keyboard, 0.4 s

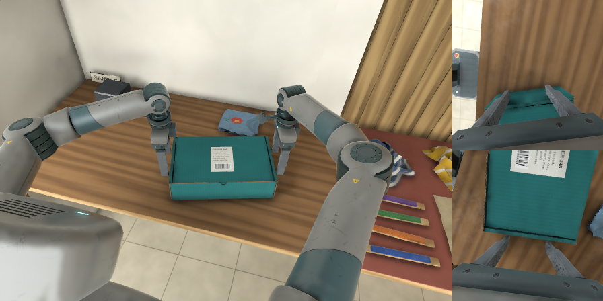R 208 762 730, -1 100 -1, -4 1 100, 96. L -181 761 711, 0 100 0, -6 0 100, 96. Base. Camera 840, 2 70 71, 100 -3 0

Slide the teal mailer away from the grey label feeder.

R> a1 f7 s1 L> d1 f7
